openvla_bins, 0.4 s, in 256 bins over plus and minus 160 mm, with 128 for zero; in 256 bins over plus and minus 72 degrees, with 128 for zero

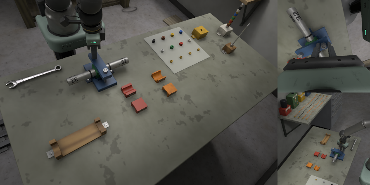R -186 -165 704, -16 53 84, -23 -84 49, 26. Camera 631, 17 -53 -83

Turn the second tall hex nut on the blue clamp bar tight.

128 128 128 143 81 53 61
